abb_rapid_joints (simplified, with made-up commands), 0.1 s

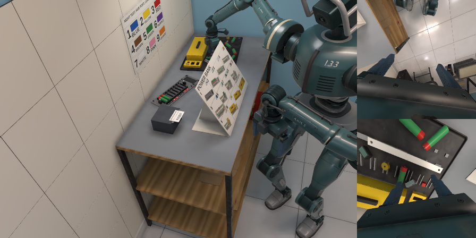R joints 53 120 -106 72 129 -53 -49, 33 -740 72, 1 -1 -100, 26 96 -1, 73. L joints 87 26 -75 106 91 -104 79, 411 67 223, 0 0 -100, 0 100 0, 110. Torso joints 414. Base. Camera 992 548 1044, -33 -66 -68, -83 55 -13
T_ROB_R: MoveAbsJ [53.2,119.9,-105.9,72.0,128.9,-53.1,-48.7], v10, fine, tool0;
T_ROB_R: g_MoveTo 73.0;
T_ROB_L: MoveAbsJ [86.7,26.3,-74.7,105.7,90.9,-104.1,79.1], v10, fine, tool0;
T_ROB_L: g_MoveTo 110.0;
Set_torso [413.8];
Set_base [0.0,0.0,0.0];

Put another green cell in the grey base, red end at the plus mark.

T_ROB_R: MoveAbsJ [59.2,124.8,-115.3,69.7,131.4,-52.7,-55.3], v400, fine, tool0;
